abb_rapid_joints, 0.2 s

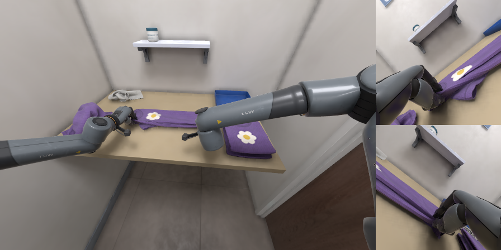R joints 106 54 -105 115 -152 72 -67, 618 -75 29, 55 -4 -84, 83 -8 55, 0, tips 16 37 123, 24 52 125, 6 54 126, -13 47 121. L joints 73 91 -99 112 -17 -28 121, 653 276 28, 54 -6 -84, -83 9 -54, 0, tips 16 -36 124, 24 -52 125, 6 -53 126, -13 -48 121. Torso joints 464. Base. Head 0 40. Camera 135 0 429, 77 0 -64, 0 -100 0
T_ROB_R: MoveAbsJ [105.6,54.1,-104.8,114.7,-152.5,71.9,-67.0], vmax, fine, tool0;
T_ROB_R: g_MoveTo 0.0;
T_ROB_R: Set_thumb [15.9,37.1,123.5];
T_ROB_R: Set_index [23.9,51.8,125.3];
T_ROB_R: Set_middle [5.6,53.7,125.9];
T_ROB_R: Set_ring [-12.6,47.4,121.3];
T_ROB_L: MoveAbsJ [73.1,90.7,-99.0,111.9,-17.5,-28.3,120.7], vmax, fine, tool0;
T_ROB_L: g_MoveTo 0.0;
T_ROB_L: Set_thumb [16.3,-36.2,123.7];
T_ROB_L: Set_index [23.9,-52.1,125.4];
T_ROB_L: Set_middle [5.6,-52.8,125.6];
T_ROB_L: Set_ring [-12.7,-48.2,121.4];
Set_torso [464.0];
Set_base [0.0,0.0,0.0];
Set_head [0.0,40.0];

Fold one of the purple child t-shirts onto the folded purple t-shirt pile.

T_ROB_R: MoveAbsJ [105.8,54.2,-104.9,116.4,-152.6,73.4,-66.4], vmax, fine, tool0;
T_ROB_R: Set_thumb [22.5,76.9,101.3];
T_ROB_R: Set_index [21.8,26.0,112.1];
T_ROB_R: Set_middle [5.6,38.8,117.2];
T_ROB_R: Set_ring [-12.2,48.1,120.4];
T_ROB_L: MoveAbsJ [72.3,92.2,-98.8,113.6,-18.5,-28.7,121.1], vmax, fine, tool0;
T_ROB_L: Set_thumb [22.4,-76.9,101.5];
T_ROB_L: Set_index [21.8,-25.4,111.9];
T_ROB_L: Set_middle [5.6,-39.1,118.0];
T_ROB_L: Set_ring [-12.7,-48.6,121.2];
